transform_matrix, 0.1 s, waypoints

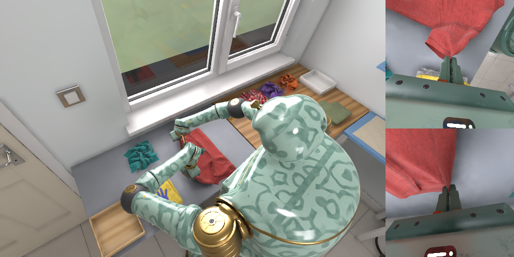R 574 -91 33, 28 -13 -95, 21 98 -7, 4. L 342 47 90, 0 1 -100, -98 17 0, 3. Base. Camera 36 374 1049, 42 -45 -79, -69 -72 5
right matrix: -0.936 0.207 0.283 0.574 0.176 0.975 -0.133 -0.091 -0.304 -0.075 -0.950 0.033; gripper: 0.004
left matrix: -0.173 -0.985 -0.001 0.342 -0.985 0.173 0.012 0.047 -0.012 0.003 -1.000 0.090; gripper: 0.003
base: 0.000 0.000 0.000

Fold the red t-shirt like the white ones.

right matrix: -0.936 0.192 0.294 0.574 0.174 0.981 -0.086 -0.094 -0.305 -0.029 -0.952 0.041
left matrix: -0.174 -0.985 -0.001 0.336 -0.985 0.174 0.005 0.025 -0.004 0.002 -1.000 0.110; gripper: 0.005
